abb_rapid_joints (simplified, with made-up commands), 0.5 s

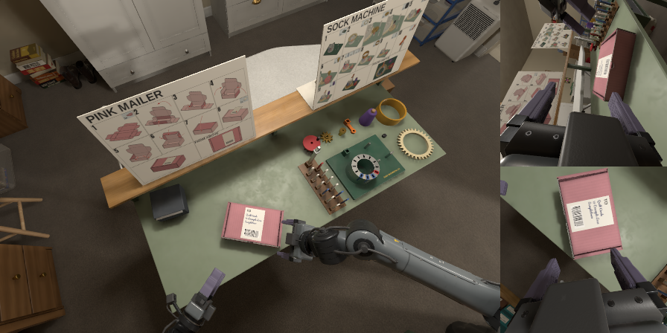R joints 16 52 -63 121 -42 -40 37, 279 -113 161, 16 39 -90, 98 -19 10, 90. L joints -22 39 -77 93 58 29 -65, 170 98 153, 85 -53 -10, -10 2 -99, 94. Torso joints 716. Base. Head 0 68. Camera 217 0 943, 37 0 -93, 0 -100 0
T_ROB_R: MoveAbsJ [16.4,52.3,-63.5,121.5,-42.4,-39.6,36.9], v10, fine, tool0;
T_ROB_R: g_MoveTo 89.9;
T_ROB_L: MoveAbsJ [-21.5,38.8,-77.4,92.8,57.8,28.5,-64.6], v10, fine, tool0;
T_ROB_L: g_MoveTo 94.0;
Set_torso [715.5];
Set_base [0.0,0.0,0.0];
Set_head [0.0,68.0];

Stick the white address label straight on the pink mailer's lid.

T_ROB_R: MoveAbsJ [7.1,69.5,-61.7,127.4,-22.7,-27.5,23.7], v150, fine, tool0;
T_ROB_R: g_MoveTo 93.6;
T_ROB_L: MoveAbsJ [-21.6,38.9,-77.4,92.8,57.8,28.5,-64.5], v10, fine, tool0;
Set_base [0.0,-0.1,0.0];
Set_head [0.1,68.0];
